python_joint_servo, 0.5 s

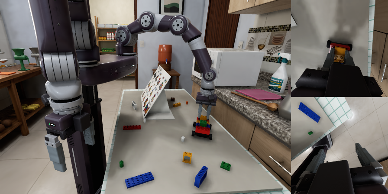R joints 57 33 21 127 -15 -1 -43, 206 -414 985, 0 0 -100, 0 -100 0, 94. L joints -6 65 21 65 0 29 96, 527 140 886, 0 0 -100, 100 1 0, 31. Torso joints 860. Base. Camera 490 -665 1262, -32 88 -34, 94 35 1
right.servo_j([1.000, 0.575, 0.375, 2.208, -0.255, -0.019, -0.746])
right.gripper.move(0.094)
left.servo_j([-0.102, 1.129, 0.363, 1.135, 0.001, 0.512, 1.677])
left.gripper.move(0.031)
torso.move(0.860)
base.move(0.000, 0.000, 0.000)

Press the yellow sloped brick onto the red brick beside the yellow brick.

right.servo_j([0.998, 0.574, 0.376, 2.206, -0.253, -0.017, -0.745])
left.servo_j([-0.100, 1.135, 0.361, 1.129, 0.002, 0.514, 1.675])
left.gripper.move(0.022)
